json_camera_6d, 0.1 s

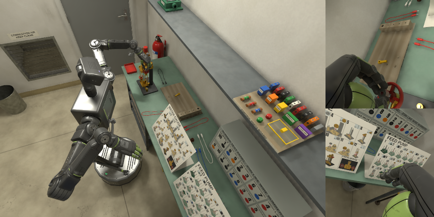R -180 240 948, -5 60 80, 100 7 0, 96, tips 15 -12 123, 21 106 124, 4 106 125, -13 107 122, -28 104 102. L -149 -351 1492, -5 60 80, -94 -31 18, 9, tips 15 -35 124, 23 -59 125, 5 -58 125, -10 -43 56, -22 -42 51. Base. Camera 2114, 4 -60 -80
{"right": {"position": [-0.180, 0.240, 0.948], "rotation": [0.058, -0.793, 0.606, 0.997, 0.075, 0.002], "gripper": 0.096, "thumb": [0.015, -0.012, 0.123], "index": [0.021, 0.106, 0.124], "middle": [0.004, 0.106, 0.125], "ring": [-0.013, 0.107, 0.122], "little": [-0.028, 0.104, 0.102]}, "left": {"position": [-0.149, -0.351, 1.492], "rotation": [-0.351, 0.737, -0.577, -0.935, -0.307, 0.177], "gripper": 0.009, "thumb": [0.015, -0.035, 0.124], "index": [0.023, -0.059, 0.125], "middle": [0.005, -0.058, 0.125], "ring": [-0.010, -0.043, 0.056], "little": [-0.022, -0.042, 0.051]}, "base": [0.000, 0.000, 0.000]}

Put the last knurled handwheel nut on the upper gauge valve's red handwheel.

{"right": {"position": [-0.180, 0.240, 0.948], "rotation": [0.058, -0.793, 0.606, 0.997, 0.075, 0.002], "gripper": 0.096, "thumb": [0.015, -0.012, 0.123], "index": [0.021, 0.106, 0.124], "middle": [0.004, 0.106, 0.125], "ring": [-0.013, 0.107, 0.122], "little": [-0.028, 0.104, 0.102]}, "left": {"position": [-0.150, -0.347, 1.496], "rotation": [-0.352, 0.751, -0.558, -0.935, -0.314, 0.166], "gripper": 0.000, "thumb": [0.014, -0.052, 0.118], "index": [0.022, -0.052, 0.123], "middle": [0.005, -0.046, 0.119], "ring": [-0.011, -0.043, 0.055], "little": [-0.021, -0.041, 0.051]}, "base": [0.000, 0.000, 0.000]}
